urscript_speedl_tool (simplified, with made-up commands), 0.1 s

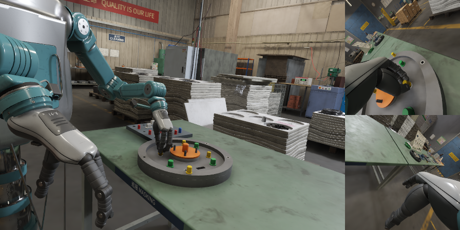R -131 205 289, 0 100 0, 94 0 -34, 96, tips 15 -12 123, 21 106 124, 4 106 125. L -16 289 748, 0 100 0, -55 0 84, 6, tips 15 -35 124, 25 -56 126, 6 -56 125. Base. Camera 342, 2 21 98, 100 -9 0

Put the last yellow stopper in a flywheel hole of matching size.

right: speedl(in_tool([0.000, 0.000, 0.000, 0.00, 0.00, 0.00]), a=5)
right: rq_move(0)
right: set_thumb([0.000, 0.000, 0.000])
right: set_index([0.000, 0.000, 0.000])
right: set_middle([0.000, 0.000, 0.000])
left: speedl(in_tool([0.000, 0.000, 0.010, 0.00, 0.00, 0.00]), a=5)
left: rq_move(255)
left: set_thumb([-0.010, 0.040, 0.010])
left: set_index([0.010, -0.020, 0.010])
left: set_middle([0.000, -0.010, 0.010])
set_base([0.000, 0.000, 0.00])
